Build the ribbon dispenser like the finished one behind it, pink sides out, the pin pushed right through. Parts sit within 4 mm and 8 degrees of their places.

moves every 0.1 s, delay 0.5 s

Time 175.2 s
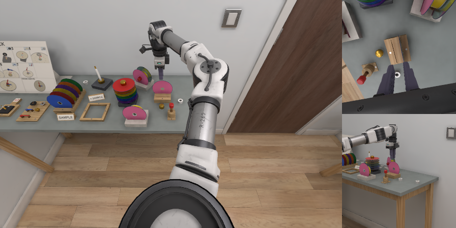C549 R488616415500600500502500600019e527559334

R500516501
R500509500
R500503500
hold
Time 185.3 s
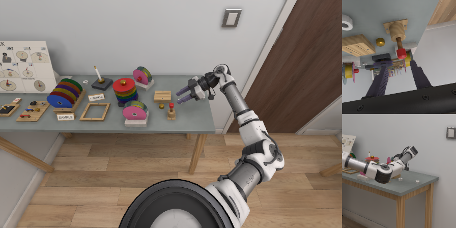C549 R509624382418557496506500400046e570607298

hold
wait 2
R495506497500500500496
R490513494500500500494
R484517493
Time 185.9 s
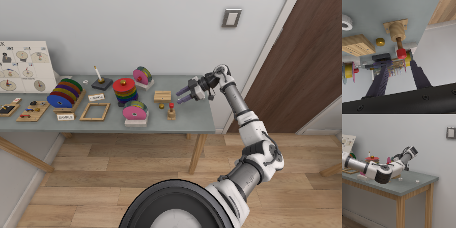C549 R508624382418557495506500400046e570607298

R483515495
R484513497
R487510498
R492505499
hold
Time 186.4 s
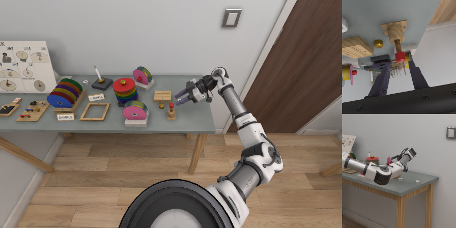C549 R505628381418557496506501400040e570610296

hold
R500500500500500500460
hold
hold
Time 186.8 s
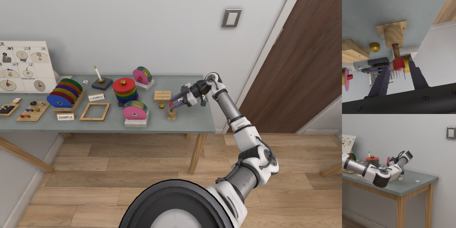C549 R500632380418557495506500400040e569613296

hold
hold
hold
hold
hold
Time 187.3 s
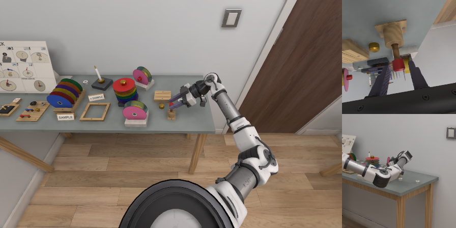C549 R499632380418557495506500400023e569613296

R500489500
R500477500
R499467499500499499500
R497466497500497497500
R488477488501491491500
R477490478503484483500
R465502467506476474500
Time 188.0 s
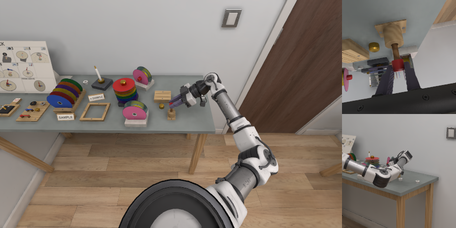C549 R499630380418557496506500400023e569611297

R459506461510470469500
R456507460515467468500
R456506461518467470500
R455505463521467472500
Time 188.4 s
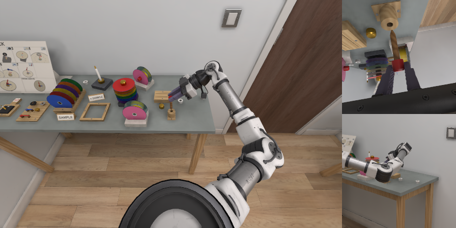C549 R496619377424564490514501401023e570601302

R455504465524467474500
R453503468528467478500
R453505470530467482500e451467528
R459513477531467486500e452478523
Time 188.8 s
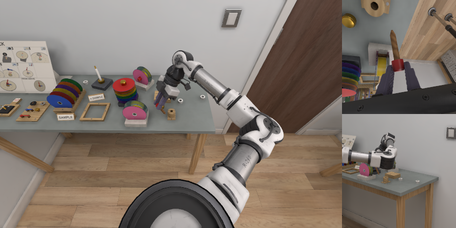C549 R480621362464591479553501415023e562584315

R468523484531469489500
R482532494527474493500
R493536501521480497500
R501530505513487499500
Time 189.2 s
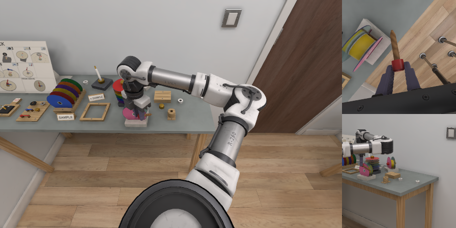C549 R458623347506599512589501454023e544568328

R503521504508492500500
R502510503
R501504501
R500500501500500500500
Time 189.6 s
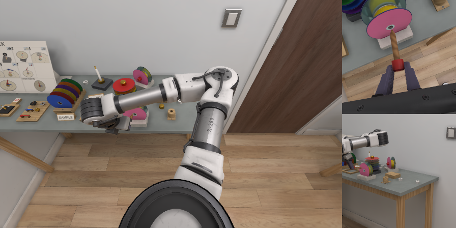C549 R450633343507587548599499487023e532565333

R500500500
hold
R503499502
R508498506501500500500
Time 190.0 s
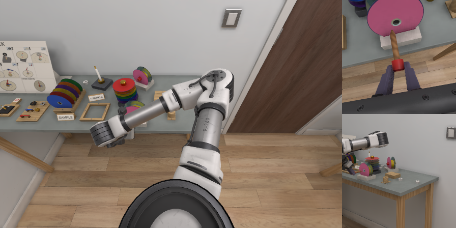C549 R450640345502582557600500497023e533567333

R510497511
R508498513501499500500
R505498516
R502499516
R501500516
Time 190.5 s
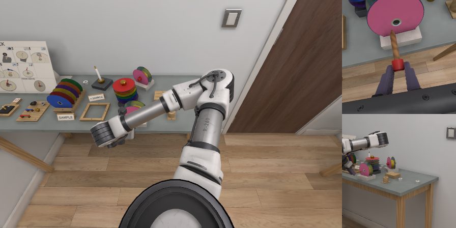C549 R451640345502582557600500497023e534566332

R500500516
R500500516
R500499515e503503499
R500500514501500500500
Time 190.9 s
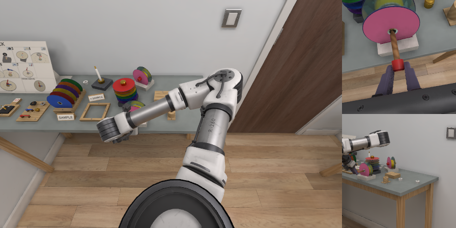C549 R454639352502581558600500498023e538564330

R501500514
R501500514
R500500513
R500500511
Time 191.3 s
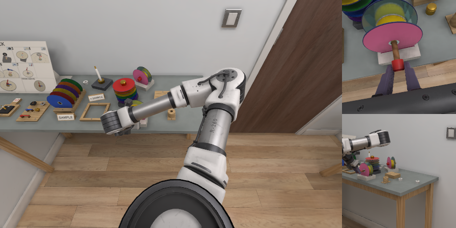C549 R454639357502581558600500498023e539565330

R500500510
R500500508
hold
R500500502
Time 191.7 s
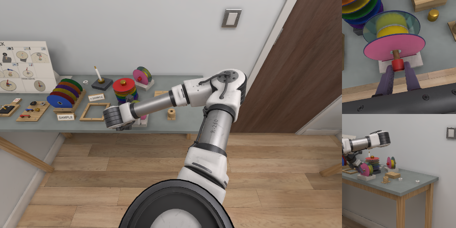C549 R455639363502581559600500498022e539565330

hold
hold
R500500500
R500500498
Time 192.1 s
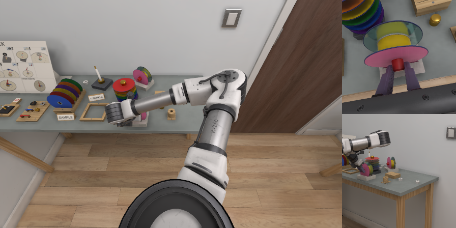C549 R455639366502581558600500498022e539565330

R500500496
R500500496500500500519
R500500497
hold
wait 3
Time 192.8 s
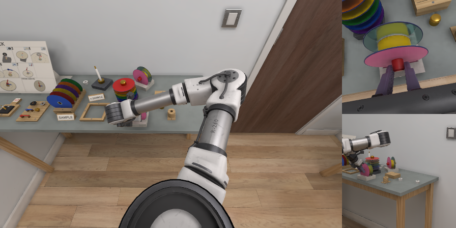C549 R455639365502581559600500498022e539565330

hold
hold
hold
hold
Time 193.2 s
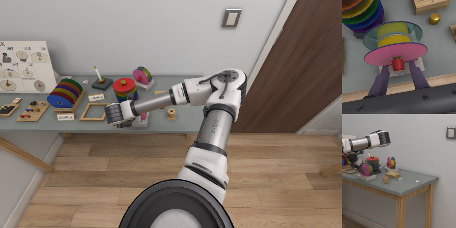C549 R455639365502581559600500498041e539565330

R500492494499500500500
R500483487497500500504
R500468484488501500500
R501458486479501500507e508482492
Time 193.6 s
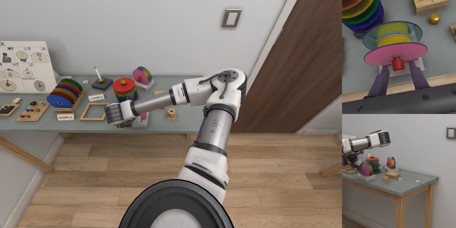C549 R455639365502581559600500498041e539565330

R500454490473501500500
R500458492472500501503
R499467494477500501500
R499477496485500501500
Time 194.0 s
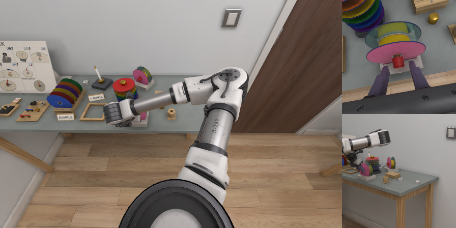C549 R455633361502585553600500497041e541561328

R499489498493500500500
hold
hold
hold
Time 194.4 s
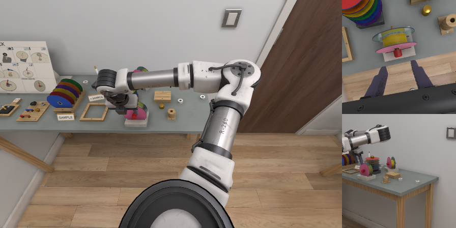C549 R455616357500598520600500497049e542556327

hold
hold
R501501500
hold
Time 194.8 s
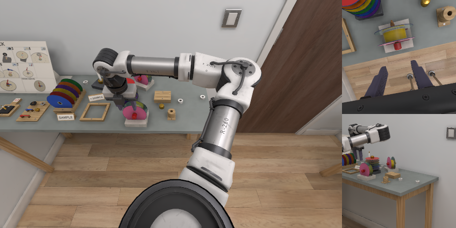C549 R454613356500599514600500497049e541556327

hold
hold
hold
hold
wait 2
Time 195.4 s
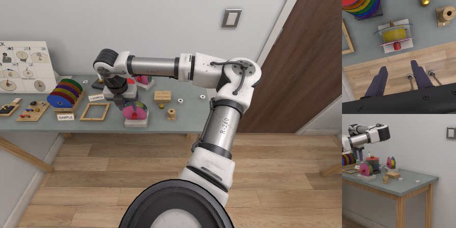C549 R455613356500599514600500497049e542556327

hold
hold
hold
hold
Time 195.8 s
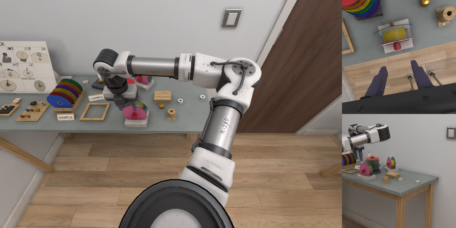C549 R455614356500599514600500497049e542556327

hold
hold
hold
hold
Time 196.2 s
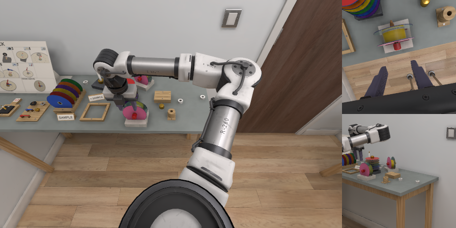C549 R455614356500599514600500497049e542556327

done
